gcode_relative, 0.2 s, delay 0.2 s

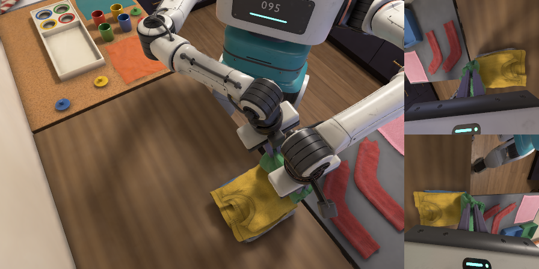R 420 129 171, -20 25 -95, -71 64 31, 10. L 497 215 183, -23 21 -95, 70 -64 -31, 8. Base. Camera 798 88 808, -47 -21 -86, -39 92 -1

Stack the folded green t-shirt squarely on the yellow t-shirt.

T1 G91 G1 X10.9 Y-7.2 Z-4.3 A0.0 B0.0 C0.4 S5.7
T2 G91 G1 X10.1 Y-7.1 Z-5.3 A0.1 B-0.1 C0.4 S5.4
